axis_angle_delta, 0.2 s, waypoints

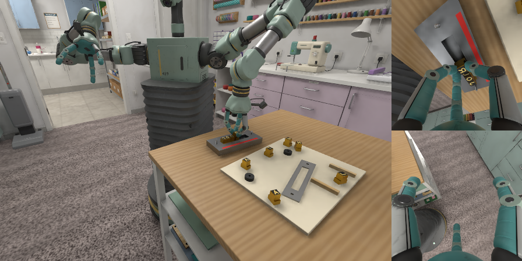R 419 -221 1070, 61 31 -73, 10 -95 -31, 142, tips 0 -82 147, 71 41 147, -71 41 147. L 303 355 837, -4 -7 -100, 68 73 -8, 9, tips 0 25 146, 5 -3 146, -5 -3 146. Base. Camera 995 443 1166, -85 -31 -43, -34 94 -1

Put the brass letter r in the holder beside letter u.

right position: 0.0 0.0 0.0
left position: 0.1 0.1 -0.3; rotation: 0.81 -0.59 0.00 1.4; gripper: 1.8; thumb: 0.0 -2.1 -1.0; index: -2.5 1.4 -2.0; middle: 2.6 1.5 -2.2
base: 0.0 0.0 0.0
